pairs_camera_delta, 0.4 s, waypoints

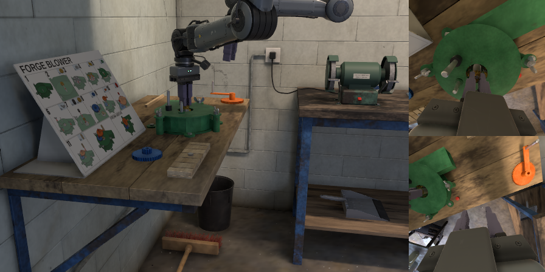R 93 -297 1498, -11 94 33, 39 -27 88, 40. L -65 -117 1363, 0 96 28, 75 -19 64, 11. Base. Camera 1217, 0 -96 -29

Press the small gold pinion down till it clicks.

R: position x=+0 y=-1 z=+1 | L: position x=+0 y=-4 z=-1 rotation rx=+0.2 ry=-0.2 rz=+0.4 | base forward=+0 left=+0 turn_left=+0.0
